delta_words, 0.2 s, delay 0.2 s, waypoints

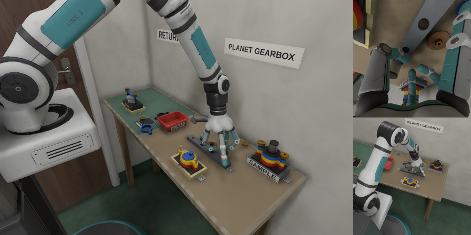R 159 481 576, 11 98 -19, 97 -7 24, 27, tips 0 -22 132, 112 -36 130, 13 17 132, -13 17 132, -113 -37 129. Base. Camera 511, -1 50 86, 100 2 0

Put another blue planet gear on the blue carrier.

R left 2 down 2 away 10 tipaway 0 close 1t500500500i502499498m500500500r500500500l500500500 B501499500
